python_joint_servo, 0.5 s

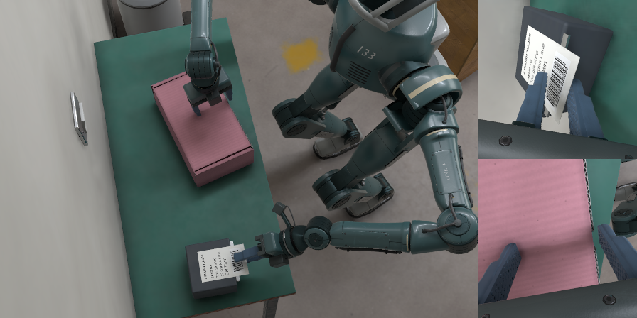R joints 105 25 -100 90 -72 89 -26, 461 -85 109, -10 0 -99, -99 1 10, 82. L joints 104 71 -120 108 -134 22 -39, 579 312 84, 81 -26 -53, -51 16 -85, 22. Torso joints 248. Base. Camera 752 683 1648, -17 -36 -92, -89 45 -2
right.servo_j([1.827, 0.442, -1.754, 1.576, -1.249, 1.545, -0.460])
right.gripper.move(0.082)
left.servo_j([1.815, 1.238, -2.088, 1.877, -2.332, 0.386, -0.681])
left.gripper.move(0.022)
torso.move(0.248)
base.move(0.000, 0.000, 0.000)

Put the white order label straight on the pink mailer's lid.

right.servo_j([1.797, 0.436, -1.768, 1.564, -1.260, 1.531, -0.466])
left.servo_j([1.843, 1.236, -2.094, 1.877, -2.288, 0.399, -0.717])
left.gripper.move(0.000)
